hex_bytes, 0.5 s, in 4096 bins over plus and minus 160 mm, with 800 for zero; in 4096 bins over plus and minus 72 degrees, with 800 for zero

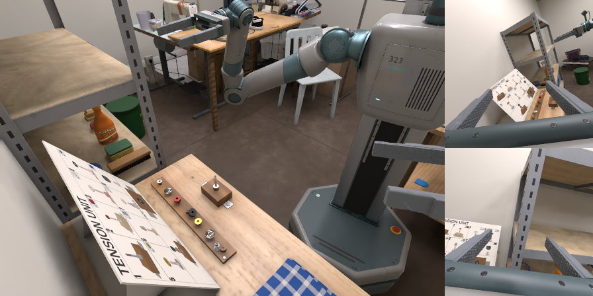R -157 214 793, -81 7 -59, -59 -3 81, 128. L 223 264 266, -93 7 36, 36 22 91, 128. Base. Camera 600, -3 63 78, 100 4 0

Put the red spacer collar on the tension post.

77475786081D7C77F35007467F38DA84A79D7BB500800800800
